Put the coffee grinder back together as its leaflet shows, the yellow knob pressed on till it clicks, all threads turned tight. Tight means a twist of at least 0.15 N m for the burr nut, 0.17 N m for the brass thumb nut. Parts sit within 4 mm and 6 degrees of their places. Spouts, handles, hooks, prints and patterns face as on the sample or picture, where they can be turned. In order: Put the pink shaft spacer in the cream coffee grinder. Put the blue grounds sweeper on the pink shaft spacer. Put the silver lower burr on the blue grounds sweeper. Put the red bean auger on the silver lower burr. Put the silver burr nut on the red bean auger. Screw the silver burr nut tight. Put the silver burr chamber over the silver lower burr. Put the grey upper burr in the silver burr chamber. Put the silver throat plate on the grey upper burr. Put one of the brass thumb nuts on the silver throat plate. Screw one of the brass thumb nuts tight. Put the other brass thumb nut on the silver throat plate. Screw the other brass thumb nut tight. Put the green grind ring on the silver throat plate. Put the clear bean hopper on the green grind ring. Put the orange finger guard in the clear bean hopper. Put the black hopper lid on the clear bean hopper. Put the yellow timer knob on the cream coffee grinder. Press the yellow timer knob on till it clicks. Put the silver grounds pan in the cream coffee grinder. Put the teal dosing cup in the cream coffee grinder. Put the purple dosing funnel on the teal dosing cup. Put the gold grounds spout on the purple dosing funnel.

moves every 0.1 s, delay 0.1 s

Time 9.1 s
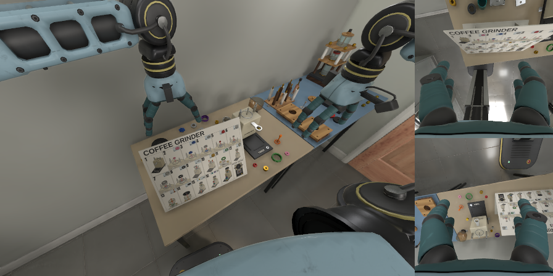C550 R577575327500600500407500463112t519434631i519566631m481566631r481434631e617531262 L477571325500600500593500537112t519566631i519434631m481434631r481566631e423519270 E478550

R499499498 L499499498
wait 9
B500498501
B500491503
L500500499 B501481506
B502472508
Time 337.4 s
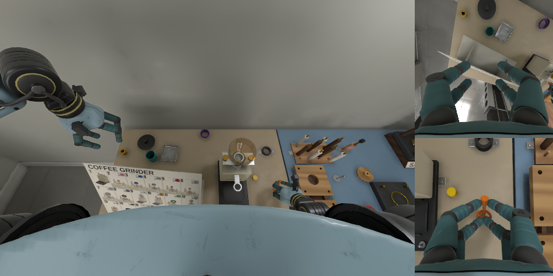C562 R581678283499584555600501501008t519489631i519513631m481505631r481493630e581590189 L425600305500600500594500535045t519530631i519470631m481469631r481530631e373548249 E500562

R502508517540502499500e516511518
R504509511529502499500
R506509507519501499500
R504507503
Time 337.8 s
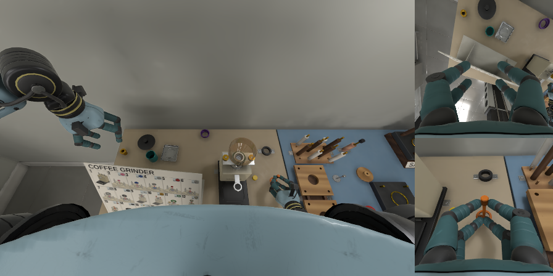C562 R580680290499554584600501501008t519489631i519513631m481505631r481493630e582593193 L425601305500600500594500535045t519530631i519470631m481469631r481530631e373548250 E500562

R502504501505500500500
hold
hold
hold
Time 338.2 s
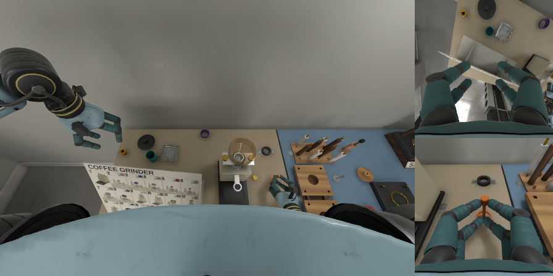C562 R581681291500547588600500500008t519489631i519513631m481505631r481493630e585595196 L425601305500600500594500535045t519530631i519470631m481469631r481530631e373548249 E500562

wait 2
R500501500
R500503500501500499500e503502503
R500507500e505504507
R500510500502500499500e506506510
R501512500502500499500
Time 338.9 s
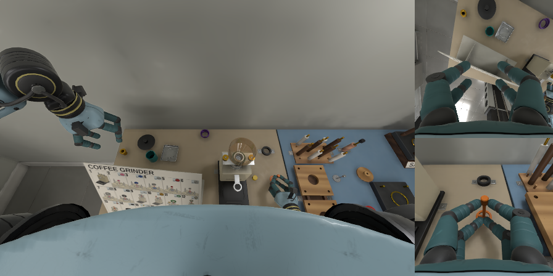C562 R581682291500546589600500500008t519489631i519513631m481505631r481493630e586596197 L425600305500600500594500535045t519530631i519470631m481469631r481530631e373548250 E500562

R501513499503500499500
R501511500
R500509499
R500506500e504503506
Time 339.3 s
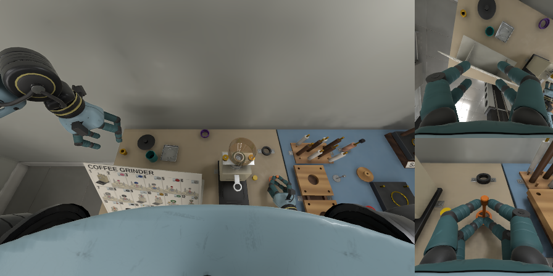C562 R581686291500543590600499500008t519489631i519513631m481505631r481493630e586598200 L425600305500600500594500535045t519530631i519470631m481469631r481530631e373548249 E500562

Re505501505
hold
hold
hold
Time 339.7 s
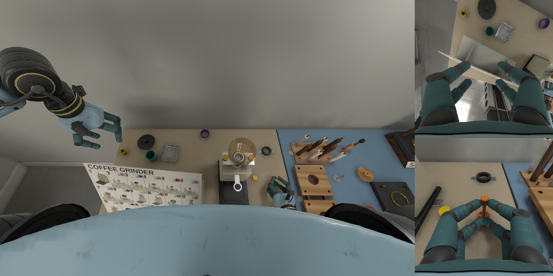C562 R581687291500543590600498500008t519489631i519513631m481505631r481493630e588599202 L425600305500600500594500535045t519530631i519470631m481469631r481530631e373548249 E500562

hold
R500500499t500504499i500494498m500494497r500506498
Rt500501499i500498499m500498499r500502499
Rt500499500i500501500m500501500r500499500
Rt500497500i500503500m500503500r500497500
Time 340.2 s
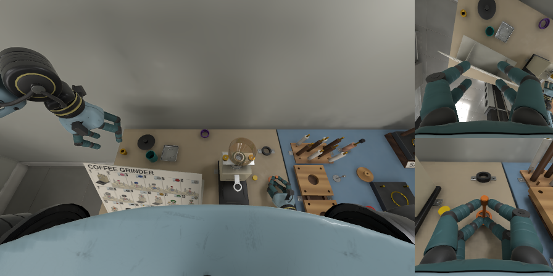C562 R581687291500543590600498500009t519489631i519514631m481505631r481492631e588599202 L425600305500600500594500535045t519530631i519470631m481469631r481530631e373548249 E500562

Rt500495500i500505500m500505500r500495500
Rt500491500i500509500m500513500r500490500
Rt500494500i500504500m500512500r500491500
Rt500497500m500509500r500493500
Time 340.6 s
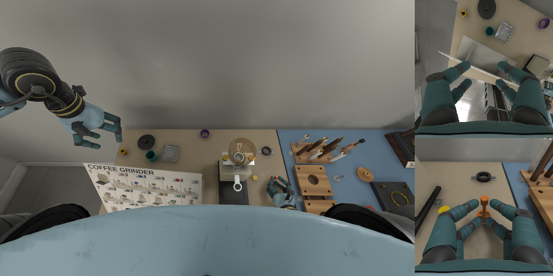C562 R581687291500543590600498500023t519481631i519520631m481514631r481485631e588599202 L425600305500600500594500535045t519530631i519470631m481469631r481530631e373548249 E500562

hold
R500499498498500500500
R500497496495500500500
R500493493489500501500
